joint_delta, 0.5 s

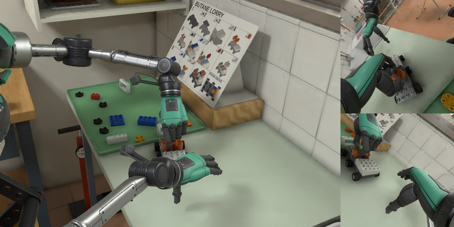R joints 65 55 -73 106 -127 28 -153, 567 -95 65, 26 29 -92, 77 52 38, 96, tips 15 -12 123, 21 106 124, 4 106 125, -13 107 122, -28 104 102. L joints 77 38 -74 79 106 -71 -60, 532 95 60, 1 0 -100, 5 100 0, 8, tips 18 -30 107, 18 -62 108, 6 -44 65, -10 -42 57, -22 -41 52. Torso joints 266. Base. Camera 391 -802 674, 14 86 -49, 99 -16 1

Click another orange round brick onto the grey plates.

R500500500499501500499500r500500500 L498499500497499501498492t499497498i501505497m500500500r500500500l501500500
